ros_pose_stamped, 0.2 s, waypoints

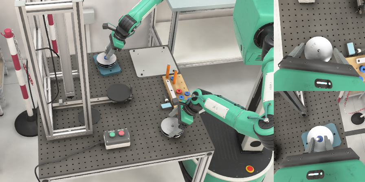R 767 -92 75, 49 10 -87, 20 -98 0, 34. L 451 338 37, 50 -3 -87, -5 -100 0, 104. Base. Camera 651 1314 1231, -2 -70 -71, -100 -1 4
right_pose: {position: {x: 0.7675, y: -0.0924, z: 0.0754}, orientation: {x: -0.961, y: -0.100, z: -0.255, w: 0.025}}
right_gripper: {position: 0.0339}
left_pose: {position: {x: 0.4510, y: 0.3379, z: 0.0374}, orientation: {x: 0.965, y: -0.026, z: 0.259, w: 0.009}}
left_gripper: {position: 0.1038}
base: {forward: 0.0000, left: 0.0000, turn_left: 0.000}

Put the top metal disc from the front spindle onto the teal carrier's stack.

right_pose: {position: {x: 0.7485, y: -0.0939, z: 0.1035}, orientation: {x: -0.961, y: -0.100, z: -0.255, w: 0.025}}
left_pose: {position: {x: 0.4527, y: 0.3349, z: 0.0714}, orientation: {x: 0.965, y: -0.026, z: 0.260, w: 0.009}}
left_gripper: {position: 0.0961}
